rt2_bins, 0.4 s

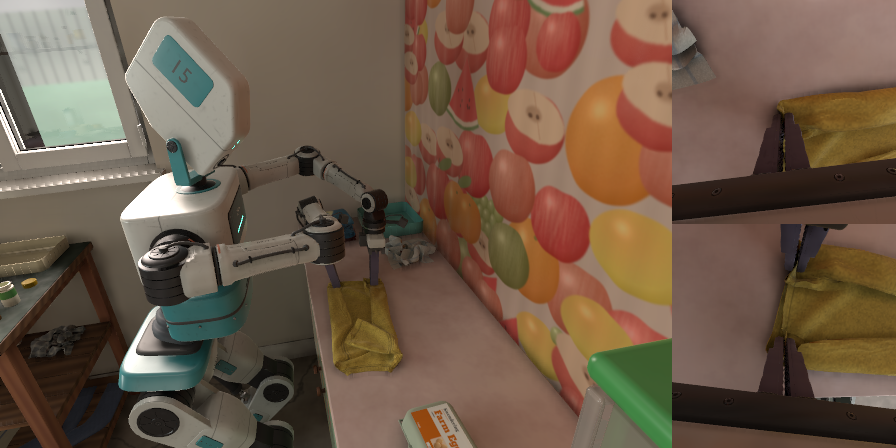R 372 139 18, 21 -7 -98, -6 -100 6, 4. L 491 133 16, -5 -7 -100, -6 -100 7, 4. Base. Camera 324 -884 701, 6 90 -43, 99 -10 -8

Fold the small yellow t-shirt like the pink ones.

0 128 126 140 128 129 127 245 127 125 139 130 128 128 247 128 128 128
